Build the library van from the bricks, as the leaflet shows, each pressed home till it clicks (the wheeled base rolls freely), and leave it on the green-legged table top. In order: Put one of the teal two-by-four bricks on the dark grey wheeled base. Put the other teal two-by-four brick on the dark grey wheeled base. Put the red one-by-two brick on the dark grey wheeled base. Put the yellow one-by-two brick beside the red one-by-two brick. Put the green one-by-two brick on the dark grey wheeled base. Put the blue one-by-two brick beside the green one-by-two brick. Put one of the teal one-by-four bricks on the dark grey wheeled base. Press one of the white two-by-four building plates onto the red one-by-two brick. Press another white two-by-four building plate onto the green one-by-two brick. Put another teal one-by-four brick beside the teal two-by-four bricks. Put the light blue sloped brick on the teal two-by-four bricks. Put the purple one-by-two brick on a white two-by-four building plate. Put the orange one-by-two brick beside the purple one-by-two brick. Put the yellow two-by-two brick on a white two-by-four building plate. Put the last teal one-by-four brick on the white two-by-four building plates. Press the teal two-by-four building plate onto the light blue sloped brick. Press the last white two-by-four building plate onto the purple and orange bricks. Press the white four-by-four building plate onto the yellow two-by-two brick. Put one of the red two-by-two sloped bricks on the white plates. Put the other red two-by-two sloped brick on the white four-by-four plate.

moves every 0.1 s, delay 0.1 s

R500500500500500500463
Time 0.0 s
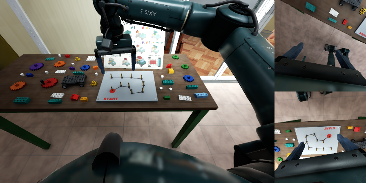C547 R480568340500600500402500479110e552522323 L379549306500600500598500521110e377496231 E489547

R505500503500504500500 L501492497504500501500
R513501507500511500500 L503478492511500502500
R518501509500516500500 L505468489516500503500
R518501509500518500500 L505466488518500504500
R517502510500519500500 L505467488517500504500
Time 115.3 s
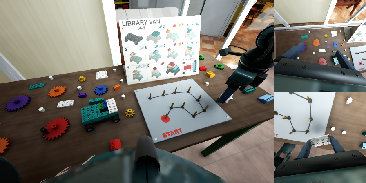C546 R576578319501600500570499571063e626529267 L404516322503582556600500495110e369514239 E504546

R445500497500483501500e479491534
R446500497500483500500e476492535
R445500496500483500500e472494536
R445500497500483501500e468492535
R445500497500483501500
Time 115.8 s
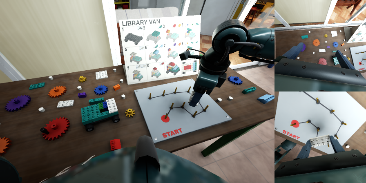C546 R546578317501600500544500590063e611524286 L404516322503582556600500495110e369514239 E504546

R446500497500483500500
R445500496500483500500
R445500496500484501500
R445500496500484501500
R446500496500483500500
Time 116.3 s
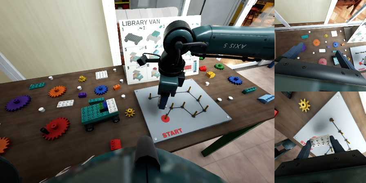C546 R516578314500600500514500599063e587523302 L404516322503582556600500495110e369514239 E504546

R446500496500483500500
R445500497500483501500
R445500497500483501500
R446500496501483501500
R450500496501484500500
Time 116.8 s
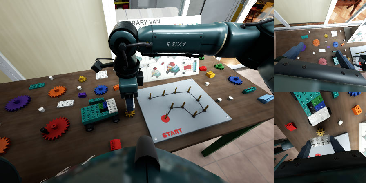C546 R486578312501600499481501598063e558523308 L404516322503583556600500495110e369514239 E504546

R455501497500486500500
R465503498500490501500
R477505499501494501500
R489505500
R497504500
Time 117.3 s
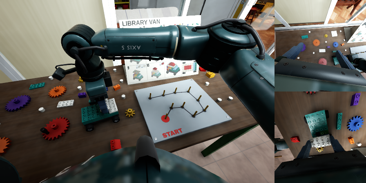C546 R467580310500600500462500593063e542525307 L404516322503582556600500495110e369514239 E504546

R500502500
hold
hold
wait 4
R500506501
R500511501
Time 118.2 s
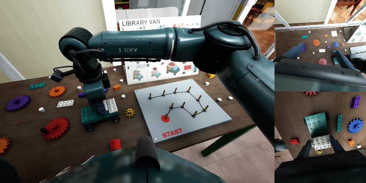C546 R467582311500600501463500593063e542526307 L404516322503582557600500495110e369514240 E504546

R499510501
R499505501
R500503500
R501502500
hold
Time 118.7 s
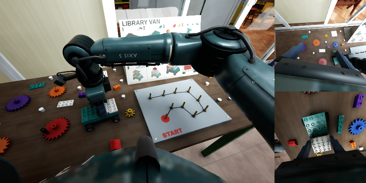C546 R467585311500600501463499593063e542527307 L404516322503582556600500495110e369514240 E504546

R500501500
R500502499
R501502498
hold
R500504500
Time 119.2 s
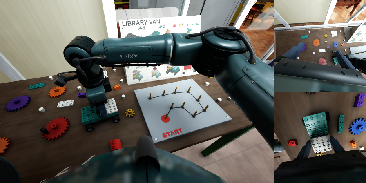C546 R467585310500600501463499593063e542527307 L404516322503582556600500495110e369514240 E504546

R500509500
R500515501499500500500
R500515501
R500512501
R501507501
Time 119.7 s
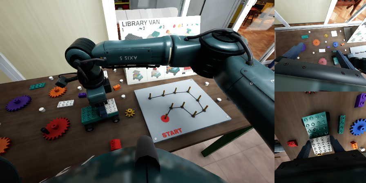C546 R466586311500600500463500593063e542528308 L404516322503582557600500495110e369514240 E504546

R501502501
R501501501
hold
R500500501
hold
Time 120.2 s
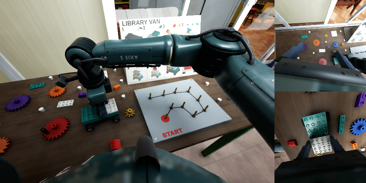C546 R467586311500600500462500593063e542528307 L404516322503582556600500495110e369514240 E504546

hold
hold
R500500500501500500511
hold
hold
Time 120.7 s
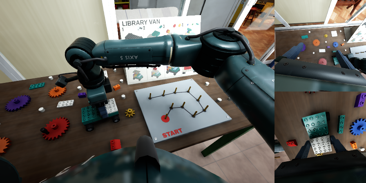C546 R467586311500600500462500593074e542528307 L404516322503582556600500495110e369514240 E504546

hold
R500496500
R500487500
R510485502500502500500
R527489506500507500500
R542495509500511500500
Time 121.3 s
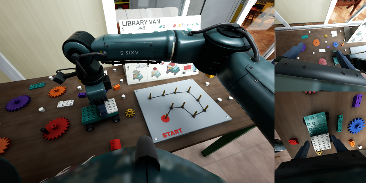C546 R470582311500600501465499594074e548525308 L404516322503582557600500495110e369514240 E504546

R549499510500513500500e547494501
R552500511499514500500
R552500511499514500500
R553500511500515499500
R553500511500515499500
